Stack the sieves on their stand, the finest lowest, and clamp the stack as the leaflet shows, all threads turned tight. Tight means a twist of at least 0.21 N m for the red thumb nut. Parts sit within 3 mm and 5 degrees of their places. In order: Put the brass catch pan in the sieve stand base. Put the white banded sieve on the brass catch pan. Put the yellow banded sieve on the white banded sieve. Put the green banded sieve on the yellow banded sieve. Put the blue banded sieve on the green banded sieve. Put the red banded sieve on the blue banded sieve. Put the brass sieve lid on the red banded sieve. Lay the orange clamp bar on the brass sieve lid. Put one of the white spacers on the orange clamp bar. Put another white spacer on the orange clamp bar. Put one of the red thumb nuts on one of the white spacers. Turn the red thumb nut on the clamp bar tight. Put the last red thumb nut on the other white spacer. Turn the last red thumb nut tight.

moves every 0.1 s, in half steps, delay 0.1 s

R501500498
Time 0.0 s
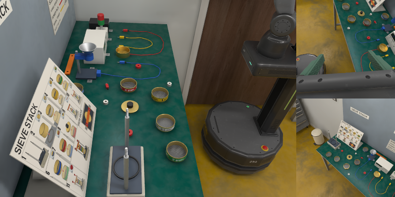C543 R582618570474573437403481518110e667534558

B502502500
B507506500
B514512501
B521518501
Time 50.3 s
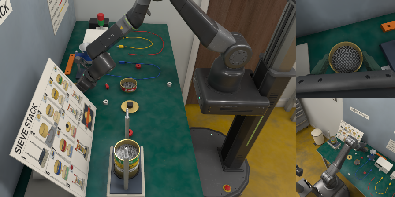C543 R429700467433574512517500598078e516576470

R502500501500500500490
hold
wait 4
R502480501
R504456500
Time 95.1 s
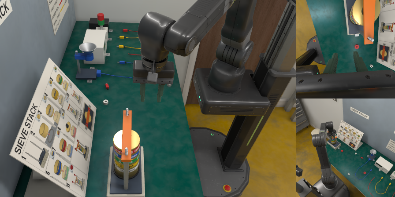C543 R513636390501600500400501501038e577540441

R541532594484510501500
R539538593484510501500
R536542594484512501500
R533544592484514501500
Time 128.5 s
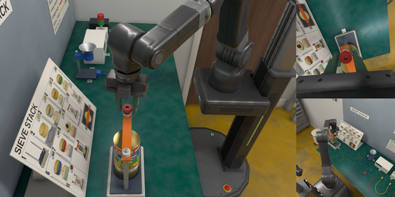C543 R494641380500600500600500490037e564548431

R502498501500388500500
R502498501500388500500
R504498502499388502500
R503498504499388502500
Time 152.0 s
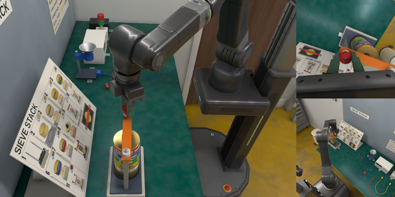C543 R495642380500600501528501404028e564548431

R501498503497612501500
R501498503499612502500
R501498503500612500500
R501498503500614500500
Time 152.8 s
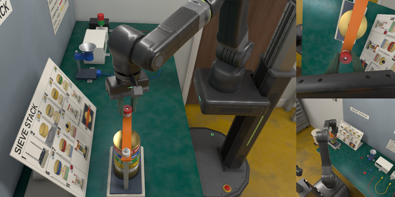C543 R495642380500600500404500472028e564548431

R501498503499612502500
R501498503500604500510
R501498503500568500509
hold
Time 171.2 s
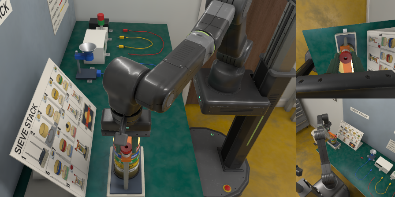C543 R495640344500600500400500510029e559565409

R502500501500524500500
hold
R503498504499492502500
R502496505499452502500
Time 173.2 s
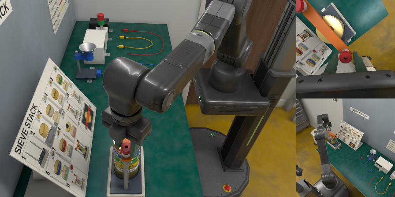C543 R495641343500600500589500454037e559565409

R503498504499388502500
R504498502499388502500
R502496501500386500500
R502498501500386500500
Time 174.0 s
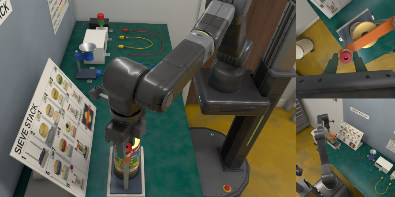C543 R495641344500600500537500593037e559564409

R501498503500388500500
R504498502500388500500
R504498502499396502463
R502498501499434502500
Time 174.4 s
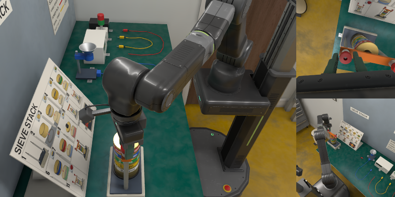C543 R495641344501600500456500590037e559565409

R501498503500474500500
hold
hold
hold
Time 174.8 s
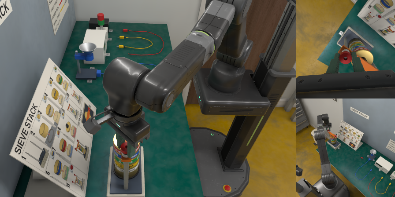C543 R495641344500600500431500572029e559565409

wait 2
R504498502500548500500
R504498502500594500500
R504498502500610500500
R502498501500612500500
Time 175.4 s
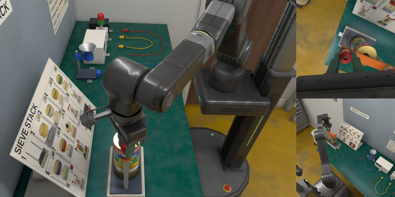C543 R495641344500600500459500591028e559564409

R502498501500612500500
R502498501500612500500
R502498501500612500500
R502498501500612500500
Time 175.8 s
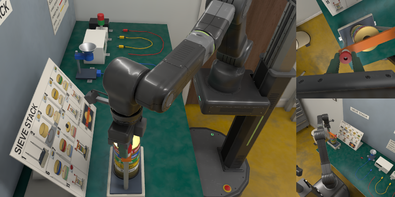C543 R495641344500600500540500592028e559565409

R502498501500612500500
R502498501500614500500
R502498501500614500500
R502498501500612500500
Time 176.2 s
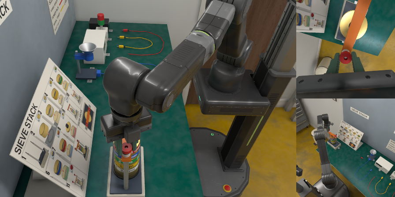C543 R495641344500600500595500532028e559565409

R502498501500612500500
R502498501498612499500
R502498501498612499500
R502498501500612500500
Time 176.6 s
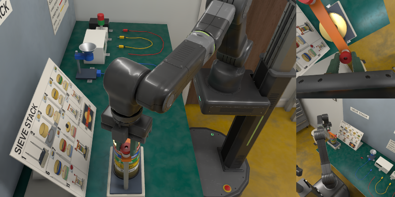C543 R496641344500600500587500451028e559564409

R502498501500612500500
R502498501497612501500
R502498501499614502500
R502498501500614500500
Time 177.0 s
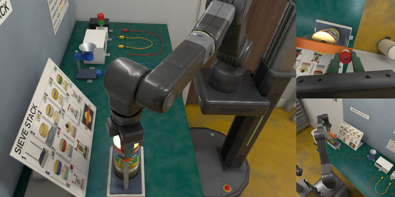C543 R496641344500600500523500403028e559564409

R502498501498612499500
R501498503500612500500
R501498503500612500500
R501498503500612500500
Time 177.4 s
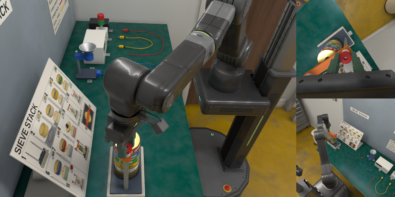C543 R496641344500600501443501418028e559565409

R501498503500612500500
R501498503499614502500
R501498503499614502500
R502498501500604500510
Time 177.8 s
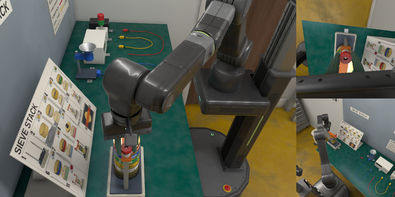C543 R495641344500600500401500488028e559565409

R502498501500566500509
R502498501499526502500
hold
R501498503500490500500
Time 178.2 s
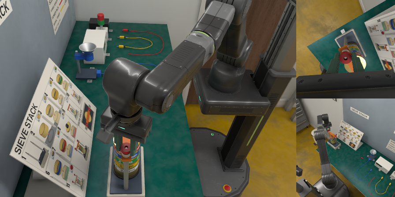C543 R495641344500600500408500538037e559565409

R503498504500452500500
R503498504500412500500
R504498502500392500500
R502498501500388500500
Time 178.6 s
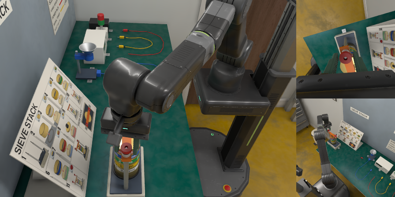C543 R496641344500600500400500495037e559565409

R501498503500388500500
R501498503500388500500
R501496503500388500500
R502496501500388500500
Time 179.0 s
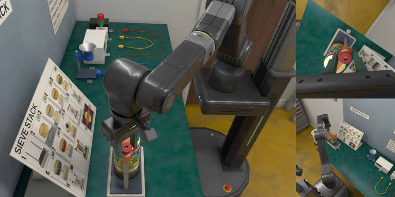C543 R495641344500600500429500430037e559565409

R504498502500388500500
R503498504500388500500
R501498503500388500500
R501498503500388500500
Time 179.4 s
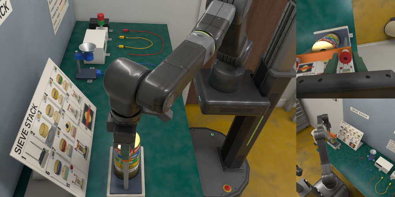C543 R496641344500600500504500400037e559564409

R504498502500388500500
R504498502500388500500
R502498501500386500500
R501498503500386500500
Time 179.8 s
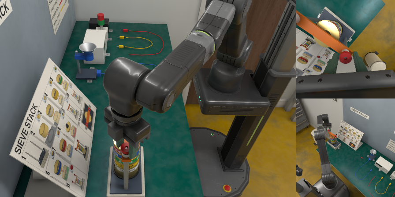C543 R496641344500600500577500436037e559564409

R501498503500388500500
R503498504500388500500
R501498503499388502500
R501498503499388502500
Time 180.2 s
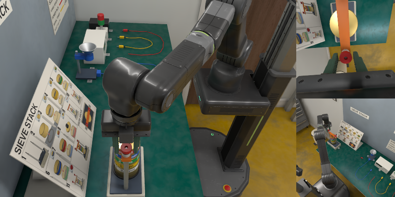C543 R495641344501600500599499515037e559565409

R504498502500388500500
R504498502500388500500
R502498501500388500500
R501498503499388502500
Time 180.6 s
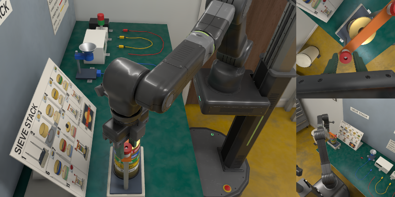C543 R496641344500600500555500583037e559565409

R501498503499388502500
R503496504500388500500
R504496502500388500500
R502498501500396500463
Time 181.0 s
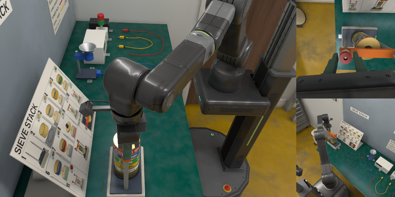C543 R496641344500600500466500594037e559564409

R501498503500434500500
R501498503500474500500
hold
hold
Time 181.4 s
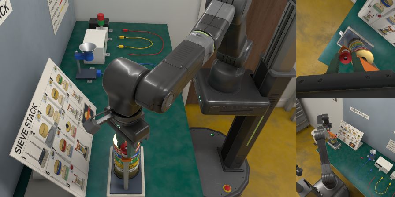C543 R495641344500600500432500573028e559565409

hold
hold
R504498502500548500500
R504498502500594500500
R504498502500610500500
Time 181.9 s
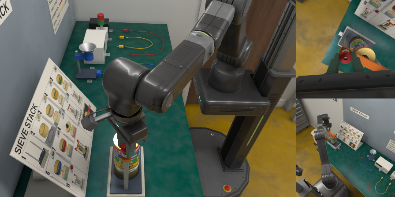C543 R495641344500600500460500591028e559565409

R504498502500612500500
R504498502500612500500
R502498501500612500500
R502498501500612500500
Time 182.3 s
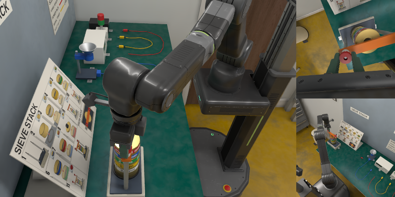C543 R495641344500600500530500595028e559565409

R502498501500612500500
R502498501500612500500
R502498501500612500500
R502498501500614500500
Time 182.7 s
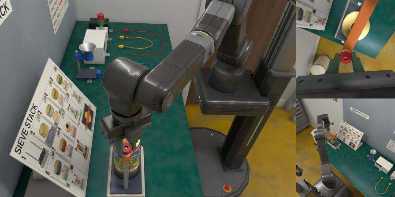C543 R495641344500600500591500542028e559565409

R502498501500614500500
R502498501500612500500
R502498501500612500500
R502498501500612500500
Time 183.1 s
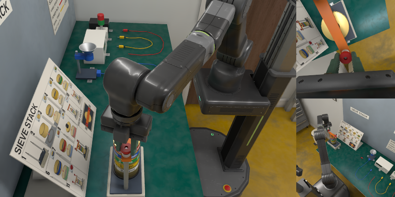C543 R496641344500600500587500451028e559565409

R502498501500612500500
R502498501500612500500
R502498501500612500500
R502498501500612500500
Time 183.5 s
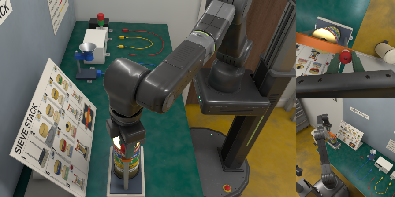C543 R496641344500600500522500402028e559565409

R502498501500612500500
R501498503499614502500
R501498503499614502500
R501498503500612500500
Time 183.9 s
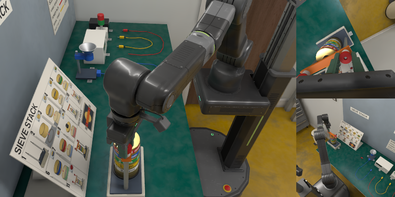C543 R496641344500600500451500413028e559565409

R501498503500612500500
R501498503500612500500
R501498503500612500500
R501498503500612500500
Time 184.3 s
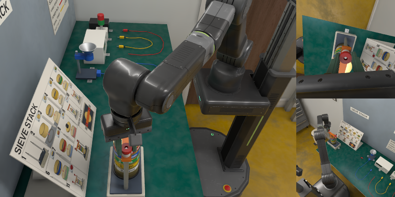C543 R496641344500600501403500477028e559565409

R501498503500606500510
R501498503500568500509
hold
hold
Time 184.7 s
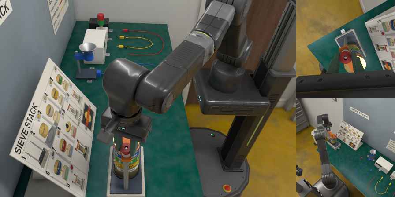C543 R495641344500600500407500538037e559565409

R504500502499492502500
R504498502499454502500
R504498502500412500500
R501498503500390500500
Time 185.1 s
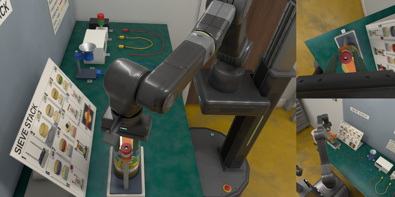C543 R495641344500600500401500515037e559564409

R501498503500388500500
R504496502500388500500
R504498502500388500500
R502498501500388500500
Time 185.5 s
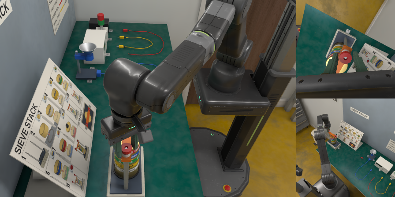C543 R496641344500600500429500429037e559564409

R501498503500388500500
R501498503500388500500
R501498503500388500500
R504498502500388500500
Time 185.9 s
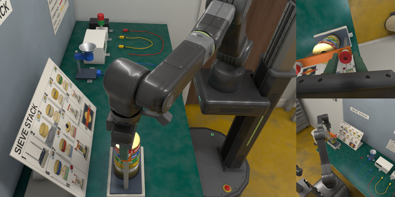C543 R495641344500600500494500400037e559564409

R504498502500388500500
R501498503500388500500
R501498503500388500500
R501498503500388500500
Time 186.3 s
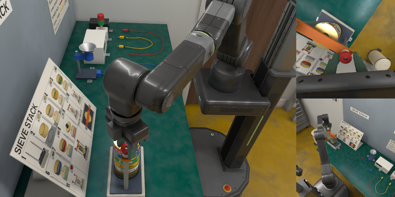C543 R495641344500600500577500436037e559565409

R504496502499388502500
R504498502499388502500
R503498504500388500500
R501498503502388501500
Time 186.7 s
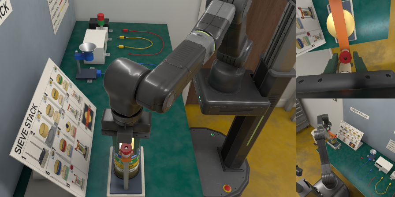C543 R496641344500600500600500504037e559564409

R501498503500388500500
R502498501500386500500
R502498501499388502500
R502498501499388502500
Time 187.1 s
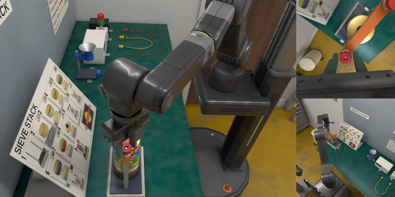C543 R495641344500600500564500577037e559565409

R503498504500388500500
R503498504500388500500
R501498503500388500500
R502496501500388500500
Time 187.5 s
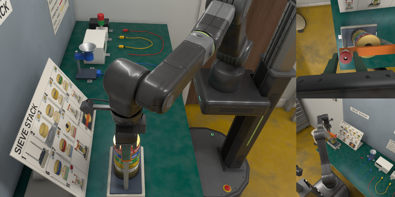C543 R495641344500600500476500597037e559565409

R502498501500396500463
R503498504500434500500
R503498504500474500500
hold
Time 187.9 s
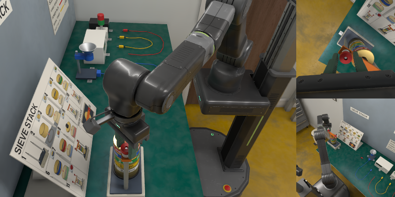C543 R496641344500600501432500573032e559565409

hold
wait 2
R502498501499546502500
R502498501499592502500
R502498501500612500500
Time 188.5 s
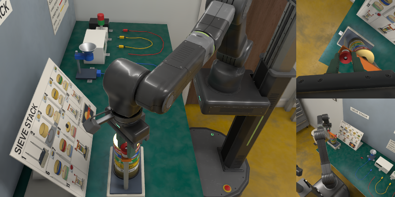C543 R496641344500600500441500581029e559565409

R502498501500612500500
R502498501500612500500
R502498501499612502500
R501498503499612502500
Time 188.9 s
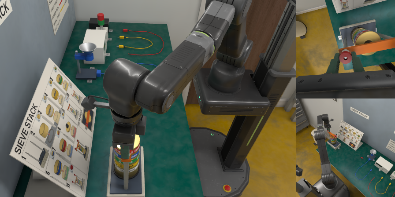C543 R496641344500600500520500598028e559565409

R501498503498612499500
R502498501498612499500
R502498501500612500500
R502498501500614500500
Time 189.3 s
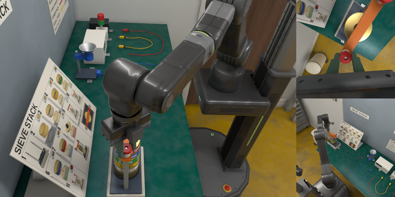C543 R496641344500600500586500551028e559565409

R502498501500614500500
R501498503500612500500
R501498503500612500500
R501498503500612500500
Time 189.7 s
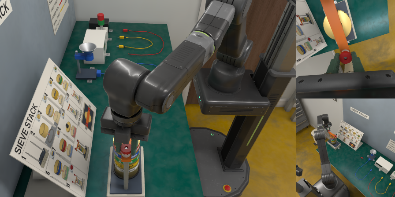C543 R495642344500600500592500460028e559565409

R502498501500612500500
R502498501500612500500
R502498501500612500500
R502498501499612502500
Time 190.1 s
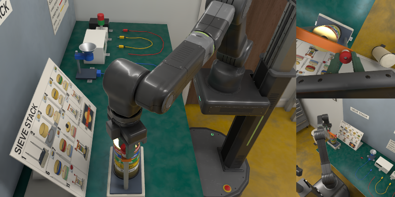C543 R495642344500600500542500409028e559565409

R502498501499612502500
R502498501500612500500
R502498501500612500500
R502498501500612500500
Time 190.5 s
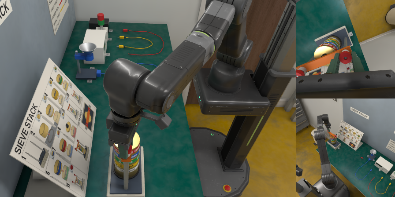C543 R495642344500600500461500408028e559565409

R502498501500614500500
R502498501500614500500
R502498501500612500500
R502498501500612500500
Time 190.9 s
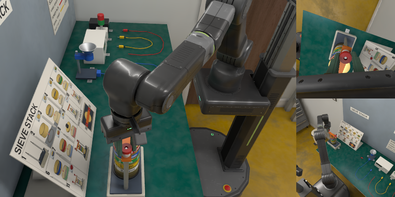C543 R495642344500600500403500478028e559565409

R502498501500604500510
R502498501500566500509
R502498501500526500500
hold
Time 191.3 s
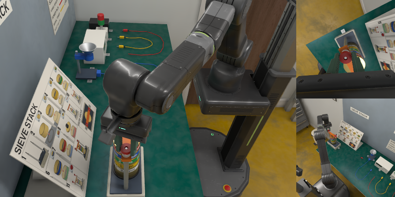C543 R496642344500600500407500535028e559565409

R501498503500492500500
R503498504500454500500
R503498504500416500500
R504498502500396500500
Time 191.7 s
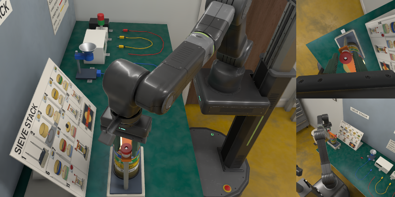C543 R495642344500600501403500525037e559565409

R501498503500394500500
R501498503498394499500
R501498503498394499500
R502498501500394500500
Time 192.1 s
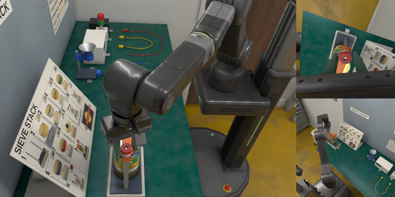C543 R495642344500600500419500441037e559565409

R504498502499394502500
R504498502500394500500
R503496504500394500500
R501498503500394500500
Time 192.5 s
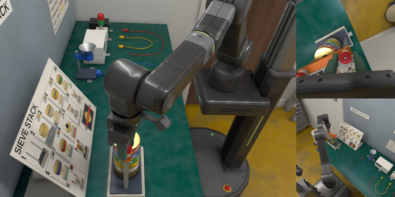C543 R496642344500600500484500401037e559565409

R501498503500394500500
R501498503500394500500
R502498501500394500500
R502498501499394502500
